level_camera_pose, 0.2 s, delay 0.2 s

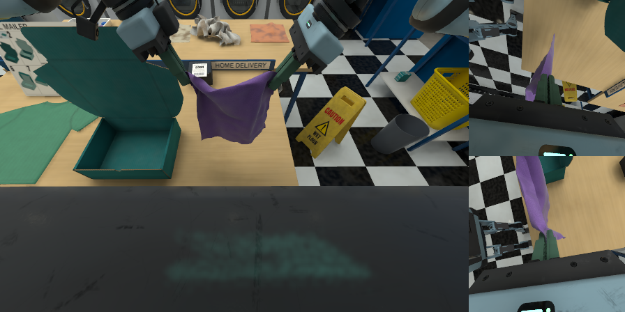R 88 217 313, -50 86 1, 3 0 100, 2. L -110 210 319, 34 94 -1, -6 3 100, 2. Base. Head 0 60. Camera 560, 0 87 50, 100 0 0
R522554328450586501503500600002 L472553330534594499494503600002 B500500500 E500500

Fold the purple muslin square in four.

R522554328450586501503500600005 L472553330534594499494503600000 B502468500
